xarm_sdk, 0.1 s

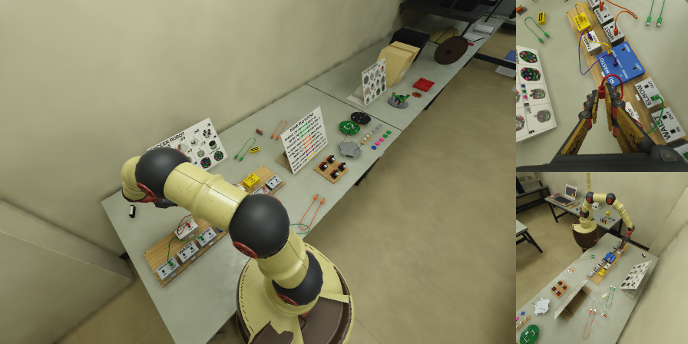R 617 54 212, -5 -52 -85, -92 36 -16, 12. Base. Camera 34 143 1083, 44 -42 -80, -69 -72 1
arm.set_servo_cartesian([616.9, 54.4, 211.9, -169.2, -29.8, -117.0])
arm.set_gripper_position(75)
base.move(0.0, 0.0, 0.0)

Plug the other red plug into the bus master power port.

arm.set_servo_cartesian([576.9, 26.8, 198.7, -172.0, -41.4, -108.0])
arm.set_gripper_position(0)
base.move(-0.1, 0.2, 0.0)
